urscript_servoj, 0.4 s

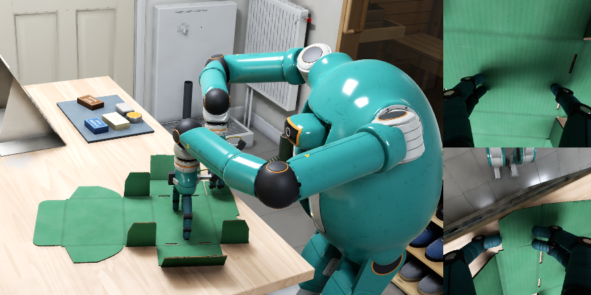R joints 64 57 -58 127 76 -82 -5, 344 -109 6, 2 21 -98, 9 97 22, 44, tips 0 -31 129, 12 30 131, -12 29 131. L joints 84 39 -70 94 82 -88 -23, 463 62 18, 0 -2 -100, 6 100 -2, 109, tips 0 65 144, 12 -61 147, -12 -60 147. Torso joints 478. Base. Camera 761 1395 900, -25 -86 -44, -97 24 7
servoj([1.1093, 0.9895, -1.0121, 2.2227, 1.3342, -1.4375, -0.0825]) # right
rq_move(166) # right
set_thumb([0.000, -0.031, 0.129]) # right
set_index([0.012, 0.030, 0.131]) # right
set_middle([-0.012, 0.029, 0.131]) # right
servoj([1.4630, 0.6884, -1.2223, 1.6362, 1.4367, -1.5304, -0.3992]) # left
rq_move(35) # left
set_thumb([0.000, 0.065, 0.144]) # left
set_index([0.012, -0.061, 0.147]) # left
set_middle([-0.012, -0.060, 0.147]) # left
set_torso([0.478])
set_base([0.000, 0.000, 0.0000])

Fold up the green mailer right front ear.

servoj([1.1497, 0.9773, -0.9795, 2.2251, 1.3855, -1.4564, -0.0593]) # right
rq_move(189) # right
set_middle([-0.012, 0.030, 0.131]) # right
servoj([1.4572, 0.6771, -1.2364, 1.6278, 1.4252, -1.5277, -0.3874]) # left
rq_move(66) # left
set_thumb([0.000, 0.060, 0.146]) # left
set_torso([0.477])
set_base([0.000, 0.000, -0.0001])
